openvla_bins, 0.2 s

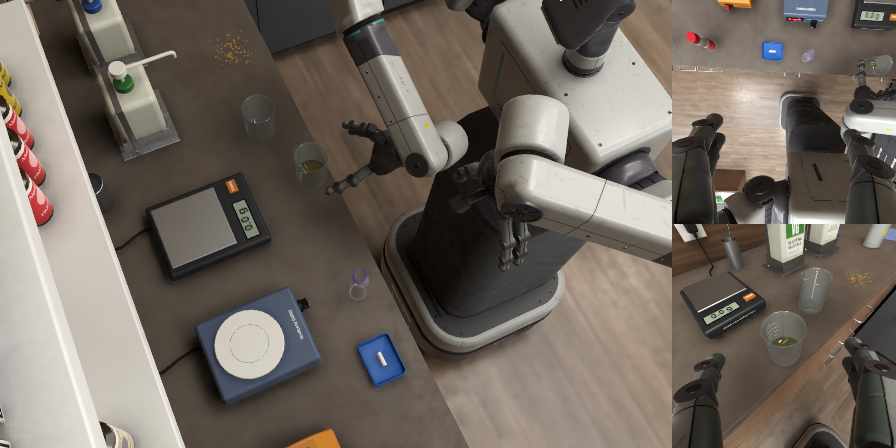R 13 -134 1412, -78 4 63, 26 -89 38, 126, tips 0 -75 146, 12 74 147, -12 74 147. L 217 -10 1006, -3 39 92, -42 -84 34, 126, tips 0 75 145, 12 -74 147, -12 -74 147. Camera 1365, 3 -39 -92

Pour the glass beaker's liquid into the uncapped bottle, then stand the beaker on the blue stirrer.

127 129 132 128 128 128 245 128 134 128 128 122 128 128 122 128 128 128 128 128 128 128 255 128 128 128 128 128 128 128 128 128
